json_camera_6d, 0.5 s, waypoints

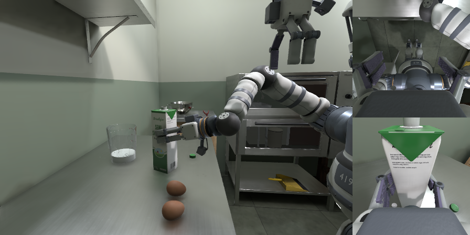R -34 59 662, -79 17 58, 57 -15 81, 66. L 252 -117 427, 1 98 17, 12 -18 98, 120. Camera 309, -1 -98 -17
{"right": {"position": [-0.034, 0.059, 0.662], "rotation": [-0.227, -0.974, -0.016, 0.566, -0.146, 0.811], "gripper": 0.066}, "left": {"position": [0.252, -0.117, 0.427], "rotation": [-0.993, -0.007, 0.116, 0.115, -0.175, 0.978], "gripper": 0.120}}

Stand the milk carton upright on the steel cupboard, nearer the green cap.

{"right": {"position": [-0.033, 0.060, 0.663], "rotation": [-0.228, -0.973, -0.024, 0.566, -0.152, 0.810], "gripper": 0.100}, "left": {"position": [0.252, -0.117, 0.427], "rotation": [-0.993, -0.008, 0.116, 0.115, -0.175, 0.978], "gripper": 0.120}}
